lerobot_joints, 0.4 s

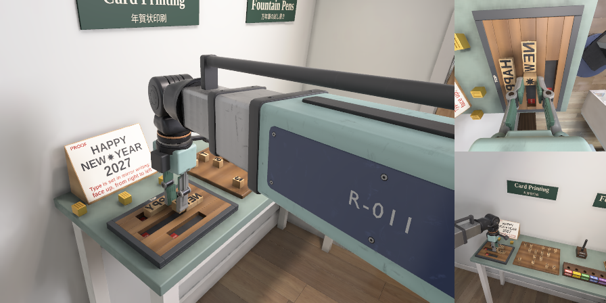R joints 63 84 71 71 0 -84 72, 322 -535 48, 0 0 -100, -71 71 0, 23. Torso joints 665. Base. Camera 294 6 434, -12 -89 -44, -99 11 5
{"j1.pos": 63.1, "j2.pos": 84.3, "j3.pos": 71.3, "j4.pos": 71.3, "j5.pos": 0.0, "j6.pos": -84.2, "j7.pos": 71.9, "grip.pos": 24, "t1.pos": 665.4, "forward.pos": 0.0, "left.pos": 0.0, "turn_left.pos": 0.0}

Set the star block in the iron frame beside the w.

{"j1.pos": 63.4, "j2.pos": 82.9, "j3.pos": 72.3, "j4.pos": 72.4, "j5.pos": 0.0, "j6.pos": -82.8, "j7.pos": 71.6, "grip.pos": 0, "t1.pos": 665.4, "forward.pos": 0.1, "left.pos": -0.1, "turn_left.pos": 0.0}
